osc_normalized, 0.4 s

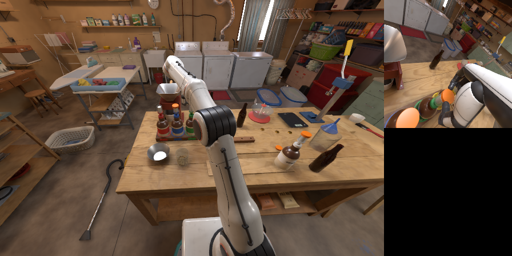R 782 117 299, 0 1 -100, 60 -80 -1, 24, tips 23 35 155, 24 95 156, 9 64 89, -15 61 79, -31 59 72. Base. Camera 26 153 747, 75 -4 -66, -5 -100 0

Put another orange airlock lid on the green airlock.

[-0.005, -0.010, -0.001, 0.000, 0.000, 0.000, 0.88, 0.000, 0.000, 0.000, 0.000, 0.000, 0.000, 0.000, 0.000, 0.000, 0.000, 0.000, 0.000, 0.000, 0.000, 0.000, 0.000, 0.000, 0.000]
